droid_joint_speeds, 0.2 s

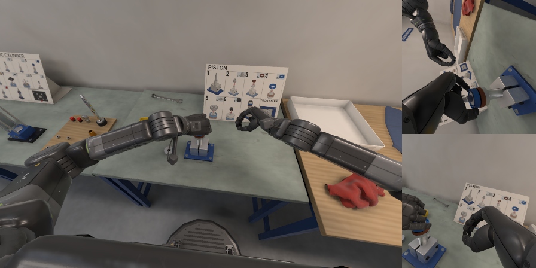R joints 57 57 -70 121 -150 39 -99, 482 -107 207, 21 54 -82, 95 8 29, 11, tips 15 33 124, 23 57 125, 7 61 125, -10 43 56, -22 42 51. L joints 51 39 -65 120 34 -57 -20, 472 54 174, 66 9 -74, -14 99 0, 28, tips 16 -17 124, 16 -75 125, 6 -45 62, -10 -43 56, -22 -42 51. Torso joints 334. Base. Head 6 50. Camera 75 7 640, 62 6 -78, 10 -100 0

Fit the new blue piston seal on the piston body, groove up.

[0.00, 0.00, 0.00, 0.00, 0.00, 0.00, 0.00, 1.00, 0.000, 0.000, 0.000, 0.000, 0.000, 0.000, 0.000, 0.000, 0.000, 0.000, 0.000, 0.000, 0.000, 0.000, 0.000, -0.04, -0.05, 0.00, 0.00, -0.14, -0.09, 0.12, 0.86, 0.000, 0.000, 0.000, 0.000, 0.000, 0.000, 0.000, 0.000, 0.000, 0.000, 0.000, 0.000, 0.000, 0.000, 0.000, 0.000, 0.000, 0.000, 0.00, 0.00, 0.00]
